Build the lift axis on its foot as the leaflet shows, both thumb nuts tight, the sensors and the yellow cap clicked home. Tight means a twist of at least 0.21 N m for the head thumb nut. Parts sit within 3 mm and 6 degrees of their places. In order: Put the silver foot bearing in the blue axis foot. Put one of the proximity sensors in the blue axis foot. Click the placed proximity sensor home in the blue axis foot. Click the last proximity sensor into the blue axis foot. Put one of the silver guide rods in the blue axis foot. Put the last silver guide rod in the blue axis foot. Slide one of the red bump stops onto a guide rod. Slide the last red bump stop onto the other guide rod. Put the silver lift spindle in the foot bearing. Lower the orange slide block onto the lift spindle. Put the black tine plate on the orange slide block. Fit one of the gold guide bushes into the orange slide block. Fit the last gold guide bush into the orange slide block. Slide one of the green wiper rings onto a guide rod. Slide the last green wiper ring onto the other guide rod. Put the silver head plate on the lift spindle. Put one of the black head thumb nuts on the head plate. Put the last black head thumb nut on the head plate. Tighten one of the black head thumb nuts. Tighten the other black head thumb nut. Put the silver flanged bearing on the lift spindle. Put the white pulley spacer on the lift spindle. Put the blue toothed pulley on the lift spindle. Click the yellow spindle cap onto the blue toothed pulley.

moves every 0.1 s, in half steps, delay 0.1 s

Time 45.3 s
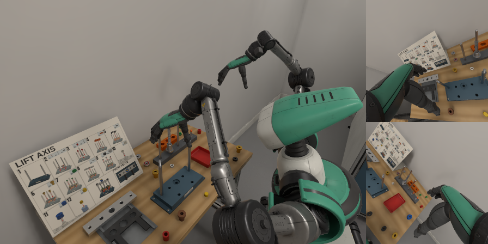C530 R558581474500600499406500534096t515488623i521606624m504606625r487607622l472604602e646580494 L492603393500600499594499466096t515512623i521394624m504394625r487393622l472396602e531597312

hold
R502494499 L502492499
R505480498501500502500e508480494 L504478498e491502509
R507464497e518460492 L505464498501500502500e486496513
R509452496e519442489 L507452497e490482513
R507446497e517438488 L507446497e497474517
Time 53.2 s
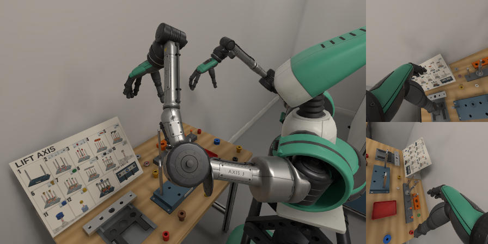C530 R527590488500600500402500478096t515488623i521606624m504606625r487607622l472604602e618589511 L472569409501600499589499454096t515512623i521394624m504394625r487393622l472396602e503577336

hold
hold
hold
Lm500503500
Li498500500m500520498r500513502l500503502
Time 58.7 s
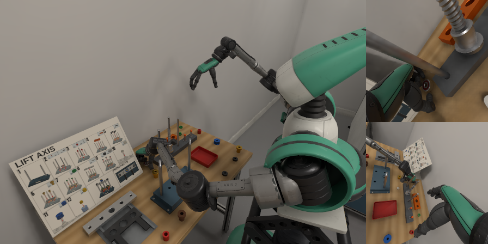C530 R528589488500600500402500478096t515488623i521606624m504606625r487607622l472604602e618589511 L456682449486598490558500419029t516483607i516423608m506456575r490460566l479461560e511622357

L500498500t500498500i500503500
Lt501492500i501508500
Lt502488500i502512500
Li501510500
Lt501494500
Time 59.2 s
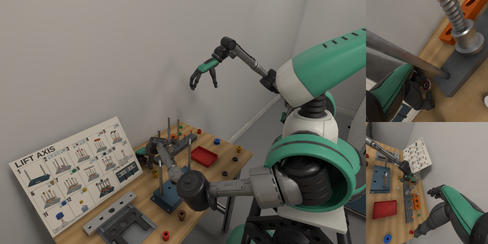C530 R528589488500600500402500478096t515488623i521606624m504606625r487607622l472604602e618589511 L456681449486599490558500419018t517476607i517430608m506456575r490460566l479461560e511622357

Lt499505499i500502499m500500499r500500499
Lt499500497i501506496m500500497r500500497l500500498
Lt500495497i502510495
Lt501492497m500500497r500500497l501500497
Lt501489497i502511496m500500497r500500497
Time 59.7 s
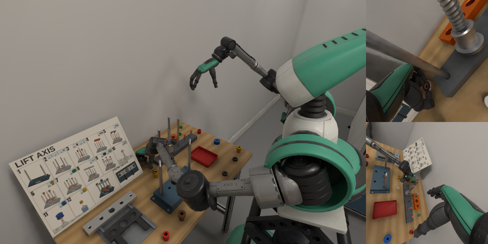C530 R528589488500600500402500478096t515488623i521606624m504606625r487607622l472604602e618589511 L456681449486599490558500419016t517476606i517434607m506456572r490460564l478461558e511622357

Lt501492497i502510496m500500497r500500497l501499498
Lt500496499i501507498m500500497r500500497l501500498
Lt500495498i501509497m500500497r500500497l500500498
L500498500t500493497i501510496m500500497l500500498
L500482500t500492497i502511495m500500497r500499497l500500498
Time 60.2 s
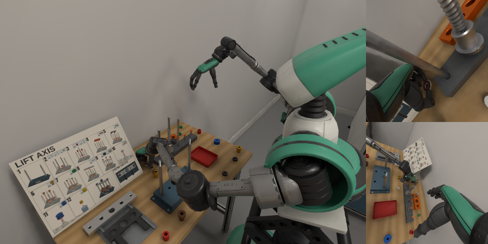C530 R528589488500600500402500478096t515488623i521606624m504606625r487607622l472604602e618589511 L456681449486599490558500419015t517475607i517434608m506456567r490460560l479460555e511622357

L500462500t500491496i502512494m500500497l500499498
L506438498l500499498
L513420490m500499498r500499499
L531406472l500499499
L551404450r499499499e480474428
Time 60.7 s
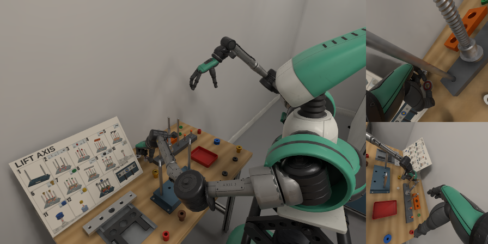C530 R528589488500600500402500478096t515488623i521606624m504606625r487607622l472604602e618589511 L458669448486598490558500419015t518475607i517434608m506456563r490459557l478459552e509619354

L566426425r499499499e486480406
L576456407r500499499e497492395
L584498402497500499500e511506391
L587528407e522510397
L584546426
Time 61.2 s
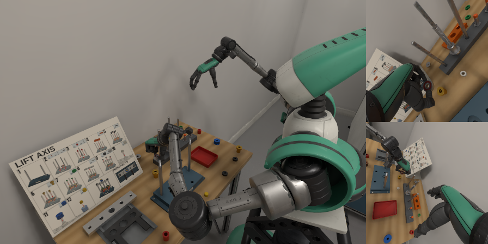C530 R528589488500600500402500478096t515488623i521606624m504606625r487607622l472604602e618589511 L475654428485598490558501419016t518475607i517434608m506455563r490458556l478458551e507616329

L577552446
L564548467
L547536482
L523530493
L507530497
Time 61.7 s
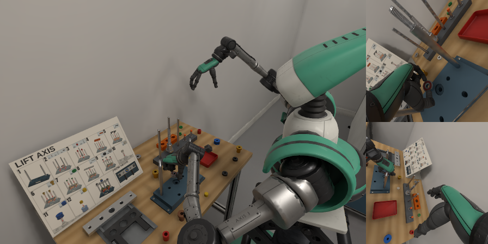C530 R528589488500600500402500478096t515488623i521606624m504606625r487607622l472604602e618588511 L494666415486598490558500419016t518475607i517434608m506455563r490457556l478458551e512620315

L502520499
hold
L500498500
hold
hold
hold
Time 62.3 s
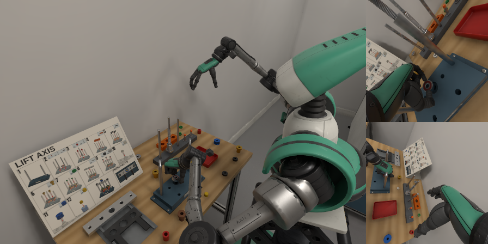C530 R528589488500600500402500478096t515488623i521606624m504606625r487607622l472604602e618588511 L495670415486598490558500419016t518475607i517434608m506455563r490457556l478458551e513621314

hold
L504506498
L507512497
L507516497
L504514498
L497512499
L496508500
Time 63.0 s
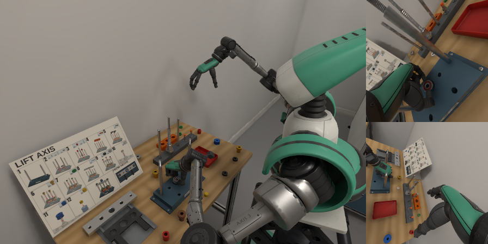C530 R528589488500600500402500478096t515488623i521606624m504606625r487607622l472604602e618588511 L496673414486598490558500419016t518475607i517434608m506455563r490457556l478458551e514622314

L495508498
L495506498501500502500
L496508500
L497508499
L499508498
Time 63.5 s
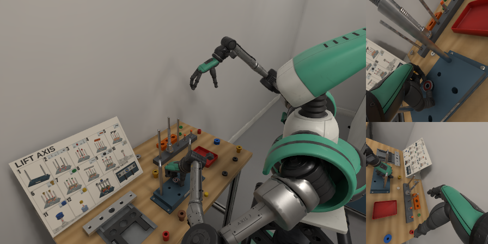C530 R528589488500600500402500478096t515488623i521606624m504606625r487607622l472604602e618588511 L495674414485598490558501419016t518475607i517434608m506455563r490457556l478458551e514623314

L502508499
hold
hold
L499498498
L499490498
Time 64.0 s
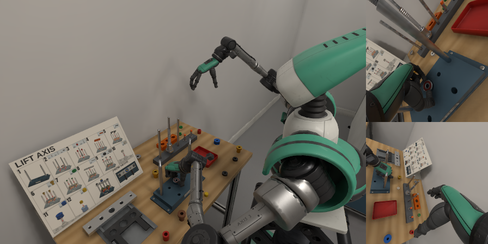C530 R528589488500600500402500478096t515488623i521606624m504606625r487607622l472604602e618588511 L495674414485598490558501419016t518475607i517434607m506455563r490457556l478458551e514623314

L500484500t498490495
L500480500e494488500
hold
hold
hold
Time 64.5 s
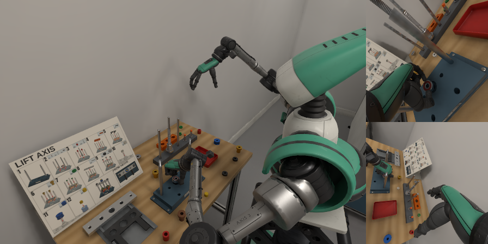C530 R528589488500600500402500478096t515488623i521606624m504606625r487607622l472604602e618588511 L495671414485598490558500419016t516475607i517434608m506455563r490457556l478458551e513621314

hold
L502498499
hold
hold
hold
L500500500503500492500
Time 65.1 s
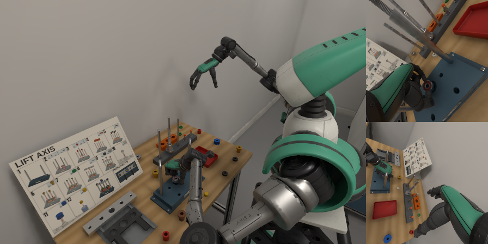C530 R528589488500600500402500478096t515488623i521606624m504606625r487607622l472604602e618588511 L495671414485598490558500419016t516475607i517434608m506455563r490457556l478458551e513621314

L498500501506500484500
L497500499510500476500
L497502499514500470500
L497504499515500470500
L497504499514500472500
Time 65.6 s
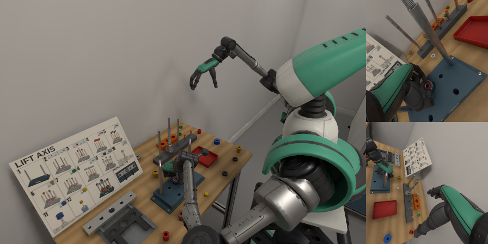C530 R528589488500600500402500478096t515488623i521606624m504606625r487607622l472604602e618588511 L495672415505600498558495419016t516475607i517434608m506455563r490457556l478458551e514620311

L500506500509500479500
L500508500505500487500
L498508501
L497506499
L498506501
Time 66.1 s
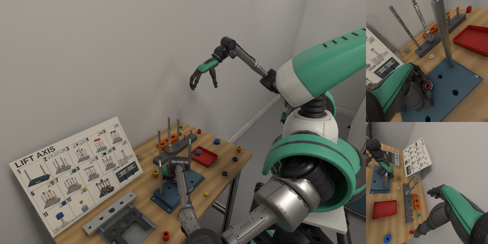C530 R528589488500600500402500478096t515488623i521606624m504606625r487607622l472604602e618588511 L495674415518598504557492418016t516475607i517434608m506455563r490457556l478458551e515620309

L498508501
L498508501
hold
L501506502
hold
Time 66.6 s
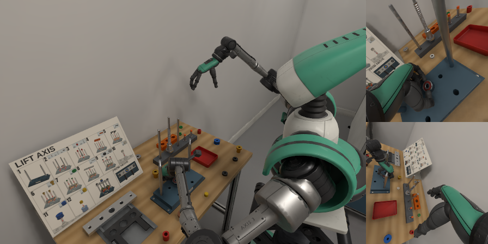C530 R528589488500600500402500478096t515488623i521606624m504606625r487607622l472604602e618588511 L495674415518598504557493418016t516475607i517434607m506455563r490457556l478458551e515620309

hold
Rm500499500
Ri498500500m500485500r500492501l500499501
Ri496500500m500453485r500462496l502480507 Lt501490495i502511496
Ri495500500m501445465r502437471l505448498
Rm502459453r502447450l507438471 L503506501
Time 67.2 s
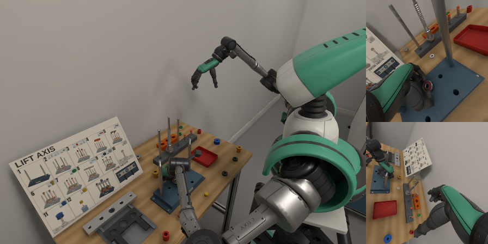C530 R528589488500600500402500478085t515488623i518605624m504571618r487580621l473591608e618588511 L495674415518598504557493418016t516475607i517434607m506455563r490457556l478458551e515620309

Ri498500500m502483465r502475452l505460452
Rr501496474l502487464
Rl500500483
Rr500500498 L501506502
Rr500500498l500501497 L500500500500500500500
